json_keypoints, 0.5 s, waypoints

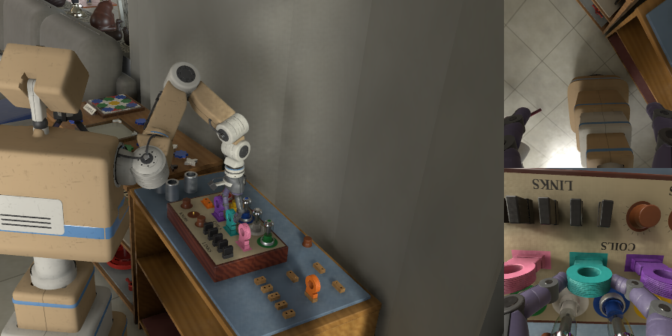R 245 -495 135, 1 0 -100, 85 52 1, 42, tips 0 -28 145, 0 30 146. L 404 69 255, 0 0 -100, 0 -100 0, 126, tips 0 75 146, 0 -74 147. Base. Camera -1255 -582 1079, 89 2 -46, 5 -100 6
{"right": {"points": [243.6, -495.3, 255.4, 218.2, -511.2, 135.1, 271.1, -478.5, 135.7], "thumb": [0.0, -28.4, 144.6], "index": [0.0, 30.3, 145.5]}, "left": {"points": [404.1, 69.0, 374.7, 404.0, -3.8, 254.6, 403.9, 142.3, 254.9], "thumb": [0.0, 74.6, 146.0], "index": [0.0, -74.0, 146.6]}, "base": [0.0, 0.0, 0.000]}

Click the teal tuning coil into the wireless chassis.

{"right": {"points": [241.7, -497.9, 277.7, 205.8, -520.2, 157.3, 279.8, -474.5, 158.2], "thumb": [0.0, -43.0, 145.7], "index": [0.0, 43.5, 146.0]}, "left": {"points": [404.2, 69.1, 374.5, 404.0, -3.7, 254.4, 404.0, 142.4, 254.7]}, "base": [-0.2, -0.1, 0.000]}
